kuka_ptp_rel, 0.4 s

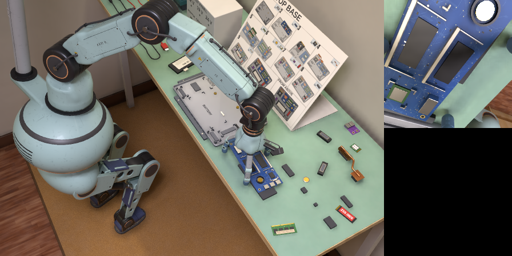R joints 70 44 75 10 59 122, 174 -570 19, -4 1 -100, -95 30 4, 134, tips 0 -75 147, 65 38 147, -65 37 147. Torso joints 153. Base. Camera -517 -1050 1199, 44 45 -78, 72 -69 0

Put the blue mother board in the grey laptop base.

PTP_REL {A1 1.17, A2 -0.75, A3 2.10, A4 1.26, A5 -1.62, A6 -2.04}
